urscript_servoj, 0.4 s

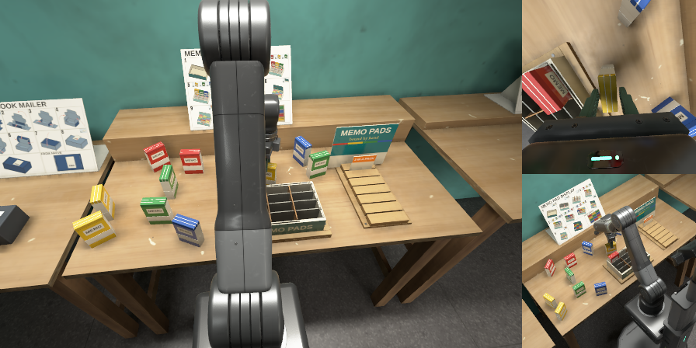R joints 4 42 85 0 53 -74, 566 -99 105, 0 0 -100, 94 -34 0, 37. Torso joints 473. Base. Head -6 44. Camera -86 -9 698, 71 -8 -70, -11 -99 0
servoj([0.0668, 0.7365, 1.4770, 0.0010, 0.9285, -1.2959])
rq_move(169)
set_torso([0.473])
set_base([0.000, 0.000, 0.0000])
set_head([-0.1096, 0.7709])

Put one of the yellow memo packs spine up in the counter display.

servoj([0.0670, 0.7177, 1.4705, 0.0009, 0.9539, -1.2960])
rq_move(200)
set_head([-0.1079, 0.7708])
